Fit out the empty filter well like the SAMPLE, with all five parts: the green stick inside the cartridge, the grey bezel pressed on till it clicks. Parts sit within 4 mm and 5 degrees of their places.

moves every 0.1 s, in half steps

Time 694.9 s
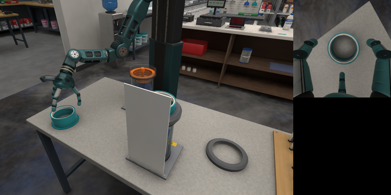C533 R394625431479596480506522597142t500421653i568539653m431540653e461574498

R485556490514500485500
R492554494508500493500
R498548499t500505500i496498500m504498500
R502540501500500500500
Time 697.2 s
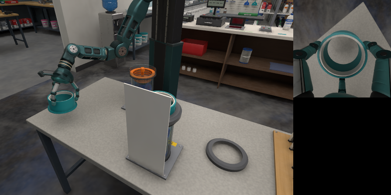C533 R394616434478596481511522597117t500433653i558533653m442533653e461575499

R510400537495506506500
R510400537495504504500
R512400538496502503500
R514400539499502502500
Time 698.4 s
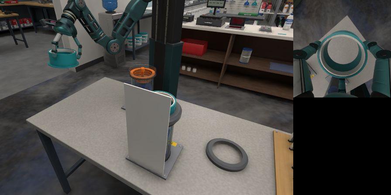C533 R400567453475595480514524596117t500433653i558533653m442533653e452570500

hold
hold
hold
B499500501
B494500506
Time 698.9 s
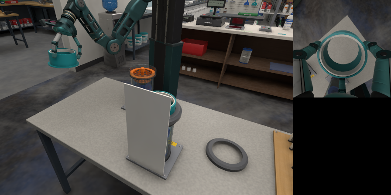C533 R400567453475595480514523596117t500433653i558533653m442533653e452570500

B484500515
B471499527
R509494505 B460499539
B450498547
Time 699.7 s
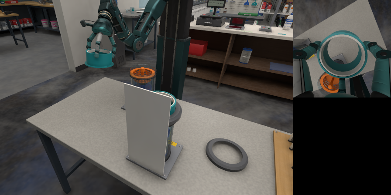C533 R449567455480595475491523597117t500433653i558533653m442533653e487570513

B434496560
B437496557
B443497551
B451497543
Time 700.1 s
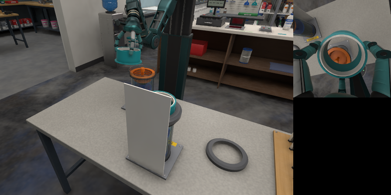C533 R483566465484595472475524594117t500433653i558533653m442533653e511570528

R495502497 B462498534
B472499524
B484499512
R495502497
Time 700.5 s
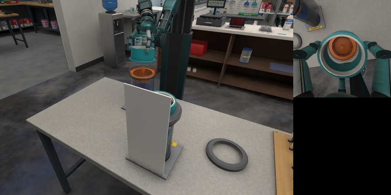C533 R497566472486595471468524592117t500433653i558533653m442533653e520570536

hold
R496502495
hold
hold
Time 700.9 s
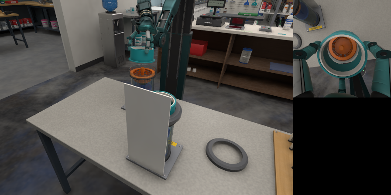C533 R496567471487595471468523592117t500433653i558533653m442533653e520570536

hold
hold
hold
R501518489 B500500500
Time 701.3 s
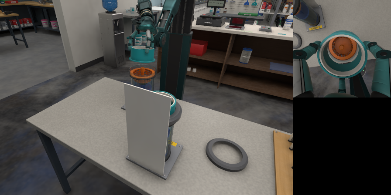C533 R497567471487595471468524592117t500433653i558533653m442533653e520570536

R505534482
R506544485
R505544489502500501500
R503536495
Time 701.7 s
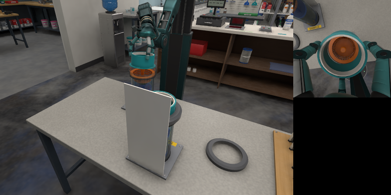C533 R497575468487595472468523592117t500433653i558533653m442533653e523572539

R500526500500500500500
R501516503
R502512505
R503514504
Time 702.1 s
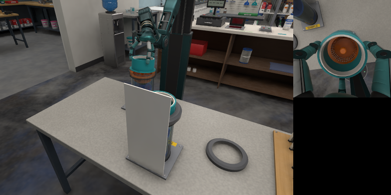C533 R498579468487595472468523592117t500433653i558533653m442533653e525574541

R501516503
R497516496509500496500
R496514491517500493500
R497512489517500493500
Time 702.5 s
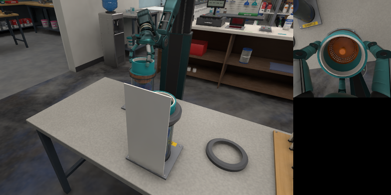C533 R497583468489597477468518593117t500433653i558533653m442533653e524573540

R497512492512500495500
hold
R500500500501500498500
hold
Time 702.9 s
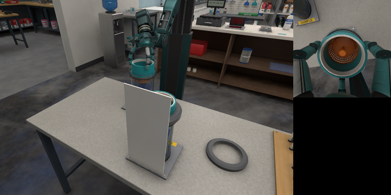C533 R497585467492598483469514594117t500433653i558533653m442533653e523572538

hold
R500500500t500519500i474484499m526485499
Rt500513501i480488501m520489501
Rt500492499i502501501m499501501
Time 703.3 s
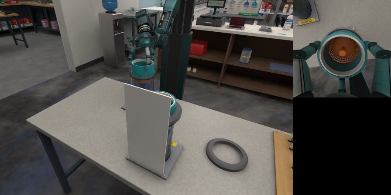C533 R497585467492598483469514594118t500432653i558533653m442534653e523572538

Rt500471491i521512494m480512494
Rt500465486i531518489m469518489
Rt500468484i533519485m467519485
Ri521512488m479512488
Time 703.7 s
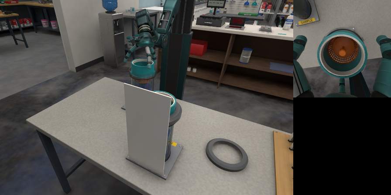C533 R497585467492598483469514594148t500401642i589551642m411551642e523572538

hold
hold
hold
hold
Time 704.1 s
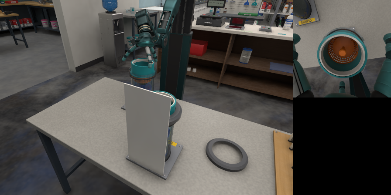C533 R497585467492598483469514594148t500392636i594554638m406554638e523572538

R500470500t500506504i499499500m501499500
R500440500496500503500t500506505i495497502m505497502
R505430498491500504500
R514446498486500506500t500499500i499500501m501499501
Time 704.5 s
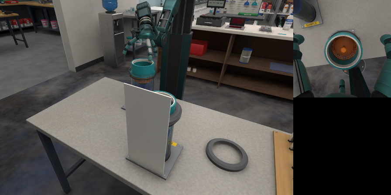C533 R498574467490597478468518593148t500397640i589551640m412551641e522569535

R517480498484500505500t500504503i495497504m506497504
R517514498484500505500t500501500i499500500m500500501
R511522497m501500500
Rt500499499
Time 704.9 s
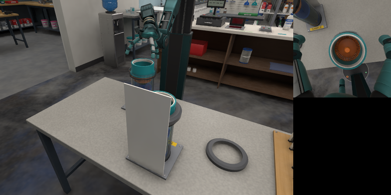C533 R500574466487594469468525591148t500398640i588551641m412551642e525573538

R500502500
hold
hold
B506500506
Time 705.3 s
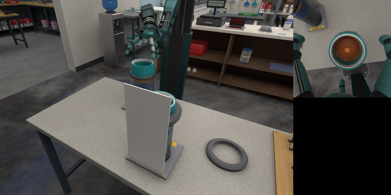C533 R500575466487594470468525591148t500398640i588551641m412551641e525573539

B515500516
B526501529
R498504490 B537501541
B547502550
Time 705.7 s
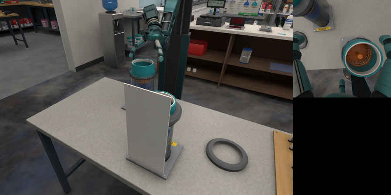C533 R508574450490594468460525588148t500398640i588551641m412551641e526573527

R502504492 B555503559
B560504566
B565504570
R503500499 B568505572
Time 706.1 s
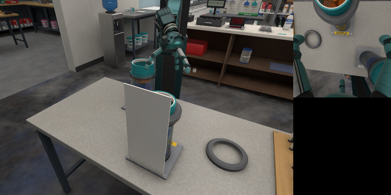C533 R530574419496594467444525579148t500398640i588551641m412551641e533573499

R503500499 B570505574
B569505572
B566505568
B561504564
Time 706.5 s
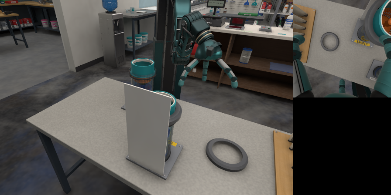C533 R561575389503594467428525565148t500398640i588551641m412551641e546573468

B554503555
B546503547
B537502539
B528502528
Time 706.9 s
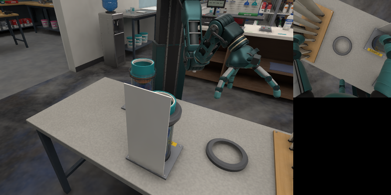C533 R584575374507594468420525555148t500398640i588551641m412551641e560573449

R496498503 B517501515
R494498503
hold
hold
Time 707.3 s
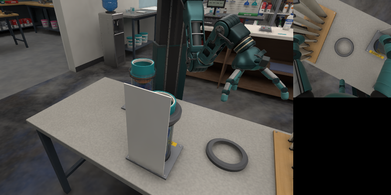C533 R586575372508594468419525554148t500398640i588551641m412551641e562573445

hold
hold
hold
hold
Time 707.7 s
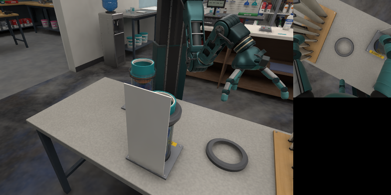C533 R586575372508594468419525553148t500398640i588551641m412551641e562573445

R499498502
hold
hold
R502526501
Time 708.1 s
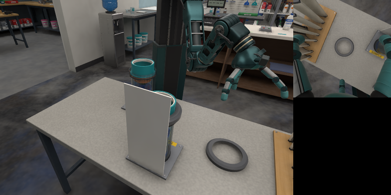C533 R586575372508594468419525553148t500398640i588551641m412551641e562573445

R503556504
R505582507
R507594508500498500500
R508602511
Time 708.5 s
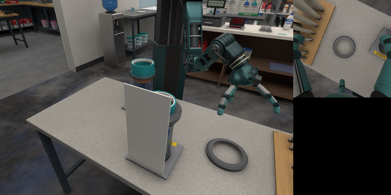C533 R588593374508595469419524553148t500398640i588551641m412551641e562578454

R509604509502496501500
R509604509502496501500
R507604508502496501500
R507604508502496501500
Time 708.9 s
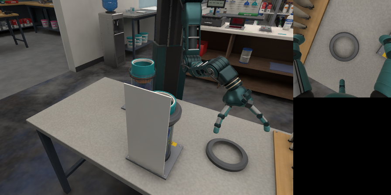C533 R589615376508595470417523551148t500398640i588551641m412551641e561582464

R507598508504494502500
R508580506
R504556505502496501500
R503530504
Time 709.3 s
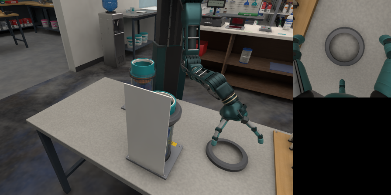C533 R590630377508596473415521549148t500398640i588551641m412551641e561583466

hold
hold
hold
hold
R500514496508500502500
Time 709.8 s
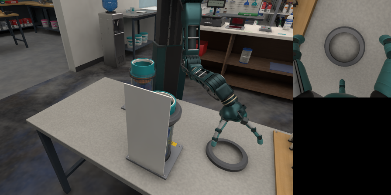C533 R591631377508596473415521549148t500398640i588551641m412551641e561583467

R500530491518500505500
R500544487528500507500
R498552486531500509500
R500558487528500507500
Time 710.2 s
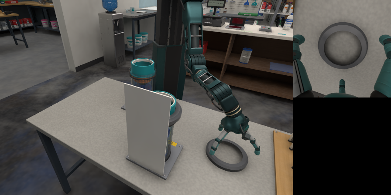C533 R590641375502600492414506551148t500398640i588551641m412551641e563578455

R500558491521500507500t500502502i498499502m502499502
R500550496512500504500t500504504i496498504m504498504
R500538500t500505504
R499522502t500505504i496498504m505497504
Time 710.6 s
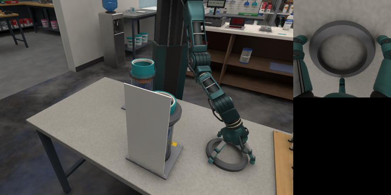C533 R590650374500600500414500552148t500402644i585549644m415549644e565573446

Rt500505503i495497504m505497504
R500500500t500504503i495497504m505497504
Rt500504502i494497504m505497503
Rt500503502i495497503m505497503
Rt500500499i497498501m502499501
Rt500510504i482490507m517490507
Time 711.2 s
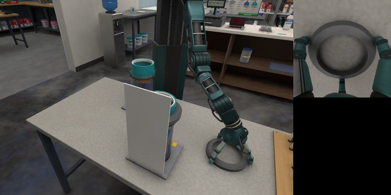C533 R590651374500600500414500552148t500406647i580546648m420546648e565573446

Rt500524507i466480509m534480509
Rt500533508i453473508m547473508
R500498500
R500484500
R500466500
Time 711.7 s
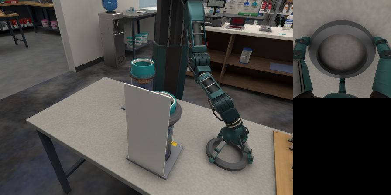C533 R590648374500600500414500552148t500409648i579545648m422545648e565573446

R501450498496502500500
R499444502492504498500
R499450502492504498500
R497464501492502498500
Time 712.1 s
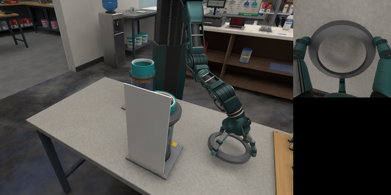C533 R590638374501600495416504553148t500409648i579545648m422545648e564576451

R498480499
hold
hold
hold
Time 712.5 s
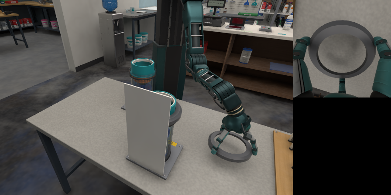C533 R590636374502600493416505553148t500409648i579545648m422545648e563577453

R496472503496502498500
R494440503490504497500
R489414503484506496500
R487400504482508495500
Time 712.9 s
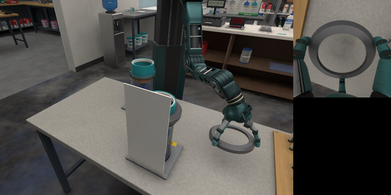C533 R588623375504599485418512555148t500409648i579545648m422545648e562579457

R486394506481508493500
R486392506481508493500
R487394504484506496500
R486392502488504496500
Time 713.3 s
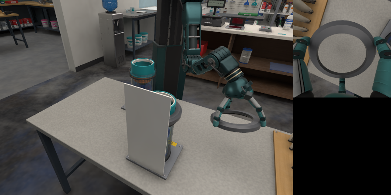C533 R586600376507596472421522557148t500409648i579545648m422545648e561581460

R487392500496502498500
R488390498504502502500
R488390496512504504500
R490396497515506506500
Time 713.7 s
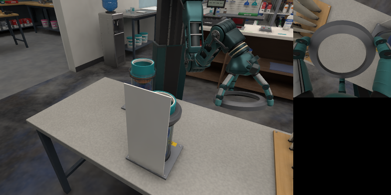C533 R583578375505597475422520560148t500409648i579545648m422545648e561575448

R492414498513504505500
R495436497510502503500
R496466498
hold
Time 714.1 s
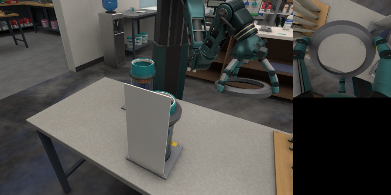C533 R582567375503598480423515562148t500409648i579545648m422545648e562566437

hold
hold
B497500497
B490500489
B478500479
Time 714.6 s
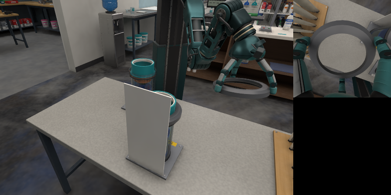C533 R578567375503598480424515564148t500409648i579545648m422545648e560566438

R495494506 B466501471
R495492511498502499500 B456501465
B448501455
B441501447
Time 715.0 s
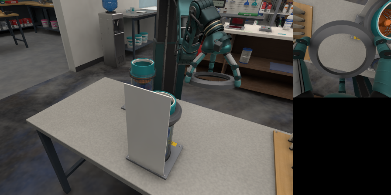C533 R556567391500598480434515574148t500409648i579545648m422545648e547566454

R502500501 B435502439
R499498502 B433502433
B433502431
B434502431
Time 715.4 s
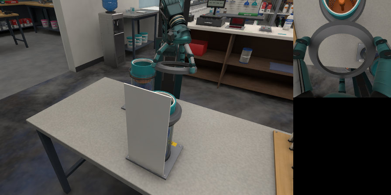C533 R528567420496598480450515585148t500409648i579545648m422545648e532566484

B438502434
B444502438
B452501447
B461501457
